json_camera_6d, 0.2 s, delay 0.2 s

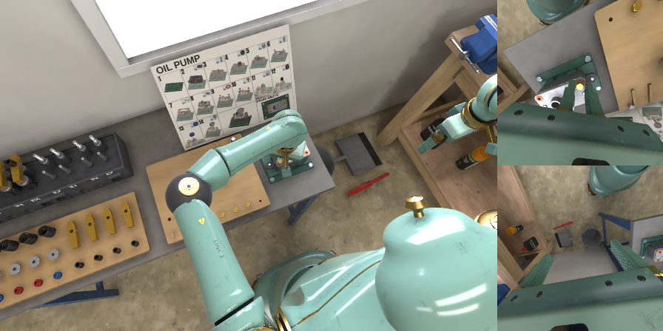R 505 -64 788, 0 35 94, -93 36 -13, 110. L 97 -16 924, 0 35 94, -97 -23 8, 19. Base. Camera 953, 0 -35 -94
{"right": {"position": [0.505, -0.064, 0.788], "rotation": [0.379, 0.866, -0.326, -0.925, 0.356, -0.130], "gripper": 0.110}, "left": {"position": [0.097, -0.016, 0.924], "rotation": [-0.242, 0.910, -0.337, -0.970, -0.227, 0.084], "gripper": 0.019}, "base": [0.000, 0.000, 0.000]}

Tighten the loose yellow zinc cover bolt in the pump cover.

{"right": {"position": [0.505, -0.064, 0.788], "rotation": [0.379, 0.866, -0.326, -0.925, 0.356, -0.130], "gripper": 0.110}, "left": {"position": [0.097, -0.015, 0.924], "rotation": [0.591, 0.756, -0.283, -0.807, 0.555, -0.204], "gripper": 0.019}, "base": [0.000, 0.000, 0.000]}
